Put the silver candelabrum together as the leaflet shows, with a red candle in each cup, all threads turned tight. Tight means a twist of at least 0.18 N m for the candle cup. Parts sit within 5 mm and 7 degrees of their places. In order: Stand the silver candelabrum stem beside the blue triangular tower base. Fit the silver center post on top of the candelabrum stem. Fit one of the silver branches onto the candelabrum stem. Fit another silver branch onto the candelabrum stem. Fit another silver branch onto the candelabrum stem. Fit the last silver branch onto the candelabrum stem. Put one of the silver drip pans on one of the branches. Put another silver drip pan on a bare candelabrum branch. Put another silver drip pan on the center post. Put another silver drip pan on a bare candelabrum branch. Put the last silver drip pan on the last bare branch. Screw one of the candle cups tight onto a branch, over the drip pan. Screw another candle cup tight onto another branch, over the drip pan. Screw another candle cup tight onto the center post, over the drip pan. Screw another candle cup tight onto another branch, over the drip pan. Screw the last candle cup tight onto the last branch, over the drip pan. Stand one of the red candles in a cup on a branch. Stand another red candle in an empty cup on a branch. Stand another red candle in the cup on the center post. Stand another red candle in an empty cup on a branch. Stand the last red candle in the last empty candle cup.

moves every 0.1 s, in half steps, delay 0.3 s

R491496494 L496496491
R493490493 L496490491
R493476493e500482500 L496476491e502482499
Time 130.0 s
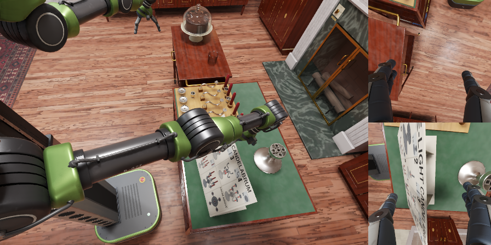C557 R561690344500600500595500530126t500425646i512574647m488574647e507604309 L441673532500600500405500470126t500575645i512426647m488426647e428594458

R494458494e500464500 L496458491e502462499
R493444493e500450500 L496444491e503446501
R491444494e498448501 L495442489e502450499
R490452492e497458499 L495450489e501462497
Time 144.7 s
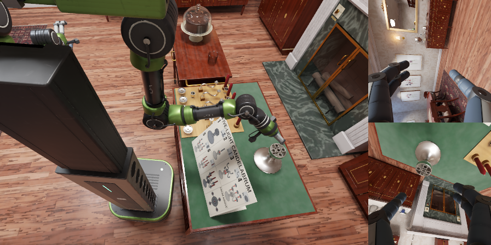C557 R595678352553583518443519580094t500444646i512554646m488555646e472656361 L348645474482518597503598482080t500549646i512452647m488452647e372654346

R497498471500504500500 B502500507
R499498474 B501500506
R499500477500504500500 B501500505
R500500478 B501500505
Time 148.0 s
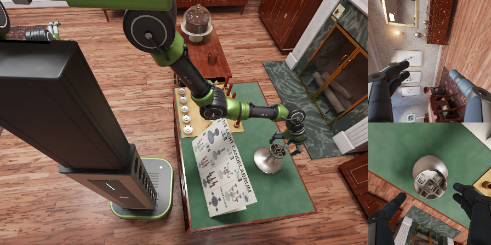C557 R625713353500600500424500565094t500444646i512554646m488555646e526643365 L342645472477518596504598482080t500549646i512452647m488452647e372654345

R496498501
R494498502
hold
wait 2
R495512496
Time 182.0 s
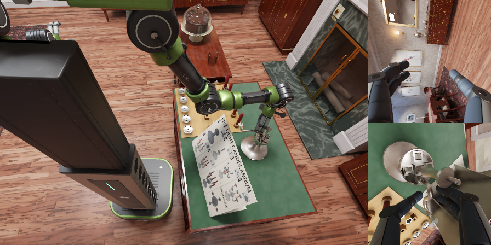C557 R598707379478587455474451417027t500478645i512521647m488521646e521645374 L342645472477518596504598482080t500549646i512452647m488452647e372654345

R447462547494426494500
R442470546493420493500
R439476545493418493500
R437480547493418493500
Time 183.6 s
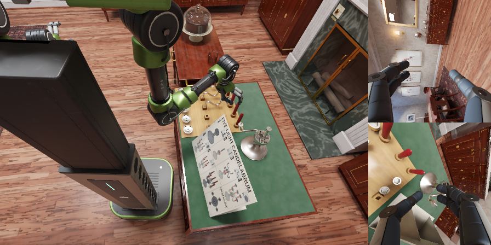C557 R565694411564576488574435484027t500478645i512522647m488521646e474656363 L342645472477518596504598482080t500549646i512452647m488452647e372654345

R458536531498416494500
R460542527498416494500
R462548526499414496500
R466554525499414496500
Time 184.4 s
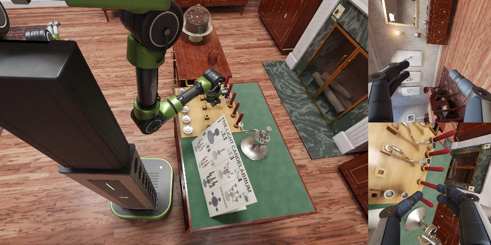C557 R551706423551572547551431551027t500478645i512522647m488521646e463654354 L342645472477518596504598482080t500549646i512452647m488452647e372654345

R478570524502416499500
R476570526503420501500
R480566528501428502500
R481562529502442503500
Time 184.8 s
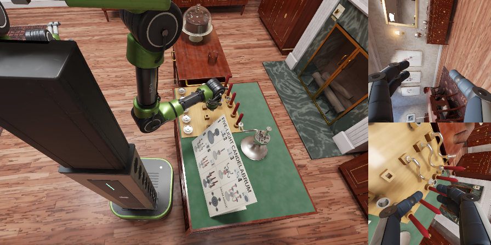C557 R546717428524570567521429567027t500478645i512522647m488521646e465655357 L342645472477518596504598482080t500549646i512452647m488452647e372654345

R487552531501460502500
R490540528499478503500
R493524519
hold
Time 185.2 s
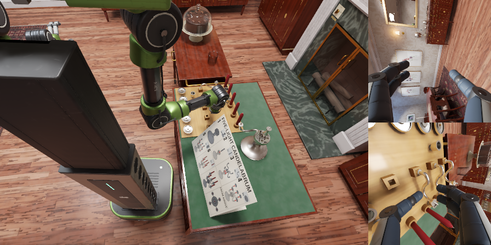C557 R542729433495569572494428569027t500478645i512522647m488521646e473656362 L342645472477518596504598482080t500549646i512452647m488452647e372654345

hold
hold
hold
R500498500
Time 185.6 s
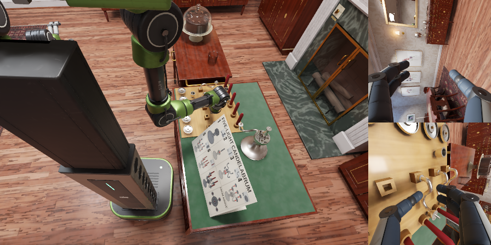C557 R541733436490570571490428569027t500478645i512522647m488521646e476656364 L342645472477518596504598482080t500549646i512452647m488452647e372654345

R498500501
R498508508
R497516517
R497522524
R496524527
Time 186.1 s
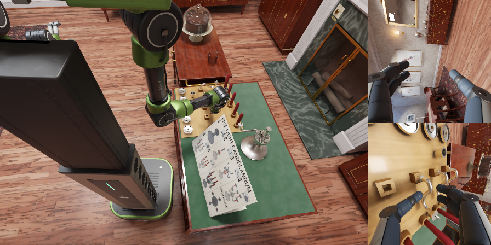C557 R541733437490570571490428569027t500478645i512522647m488521646e476656364 L342645472477518596504598482080t500549646i512452647m488452647e372654345

R498520523
R497516517t500504500i500496500m500496500
R498512511t500505500i500495500
R497508507i500495500m500495500
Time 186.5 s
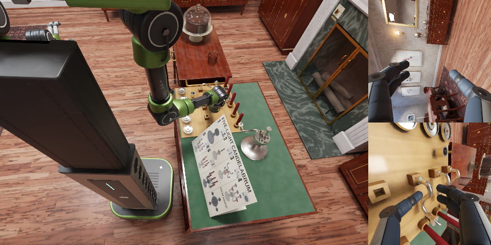C557 R541737441490570571490428569027t500478645i512522647m488521646e479656366 L342645472477518596504598482080t500549646i512452647m488452647e372654345

R498504504t500505500i500495500m500495500
Rt500505500i500495500m500495500
Rt500505500i500495500m500495500
Rt500505500i500495500m500495500
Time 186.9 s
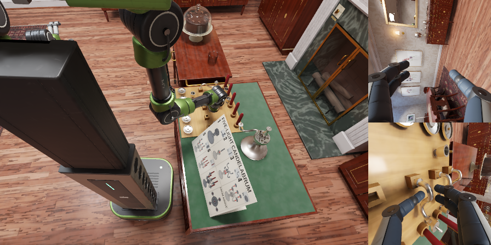C557 R541739442490570571490428569016t500483645i512516647m488516646e480656367 L342645472477518596504598482080t500549646i512452647m488452647e372654345

Rt500502500i500495500m500495500
Ri500499500m500499500
Rt500509496i500494497m500494497
Rt500516492i500488494m500488494
Rt500521488i500484492m500484492
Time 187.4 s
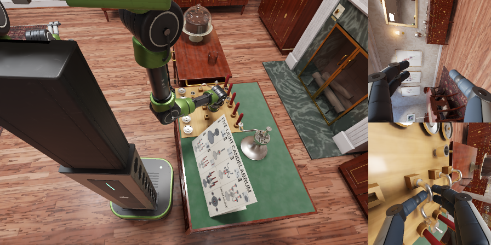C557 R541739443490570571490428569008t500487646i512512647m488512647e480656367 L342645472477518596504598482080t500549646i512452647m488452647e372654345

Rt500520489i500485493
Rt500519490
hold
hold
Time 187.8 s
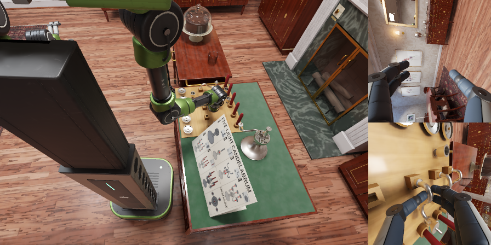C557 R541739443490570571490428569005t500489644i512510646m488511646e480656367 L342646472477518596504598482080t500549646i512452647m488452647e372654345

hold
R501496497
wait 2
R501478497
R501454497
R501426494502502499500
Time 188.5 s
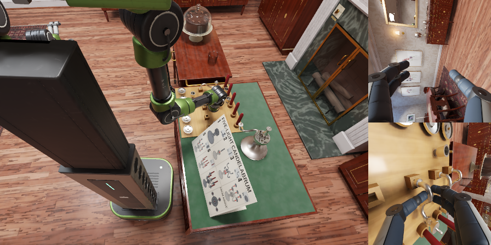C557 R541739443490570571490428569005t500489644i512510646m488511646e480656367 L342646472477518596504598482080t500549646i512452647m488452647e372654345

R503404491502506499500
R511390476502520499500
R519384463500534500500
R529380450500548500500
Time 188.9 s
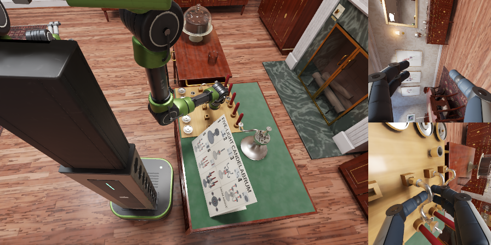C557 R541729442491570571491428569005t500489644i512510646m488511646e477656365 L342645472477518596504598482080t500549646i512452647m488452647e372654345

R535378441500558500500
R539380433502564499500
R543384428502566499500
R550394421502570499500
